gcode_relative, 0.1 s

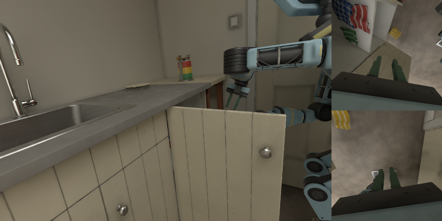R 369 -47 492, -5 -1 -100, 15 -99 0, 17. L 508 90 788, 27 38 -88, -92 -15 -35, 31. Base. Camera 197 1025 1064, 62 -74 -26, -78 -61 -12

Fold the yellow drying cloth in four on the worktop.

T2 G91 G1 X0.1 Y-0.1 Z-1.5 A0.9 B-0.6 C0.1 S30.6
